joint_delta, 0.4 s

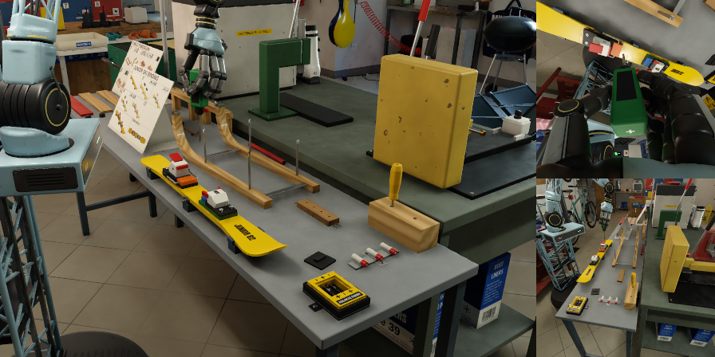R joints -68 15 -41 115 2 69 72, 464 223 343, -18 -25 -95, 69 -72 5, 37, tips 0 -28 175, 30 26 178, 0 32 178, -30 0 173. Torso joints 555. Base. Camera 432 -1310 722, 14 91 -40, 99 -16 0

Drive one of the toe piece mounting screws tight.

R565510456523480452409485t500522492i500484495m500483496r500498500 B500500500
